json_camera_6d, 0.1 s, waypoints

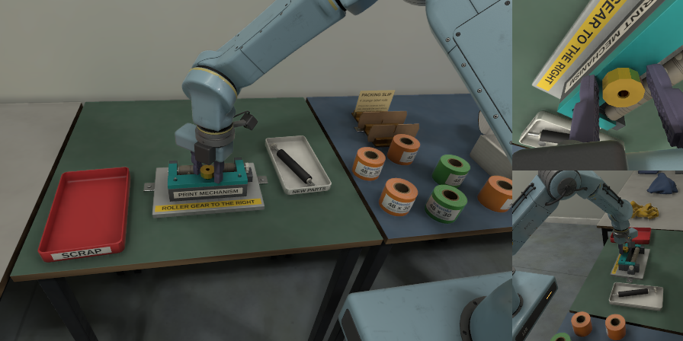R -78 9 663, -6 77 64, -88 -34 33, 38. Camera 510, 7 -77 -64
{"arm": {"position": [-0.078, 0.009, 0.663], "rotation": [-0.471, 0.541, -0.696, -0.880, -0.342, 0.329], "gripper": 0.038}}

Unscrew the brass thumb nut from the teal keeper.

{"arm": {"position": [-0.092, 0.014, 0.654], "rotation": [-0.986, 0.055, -0.157, -0.156, -0.641, 0.752], "gripper": 0.038}}
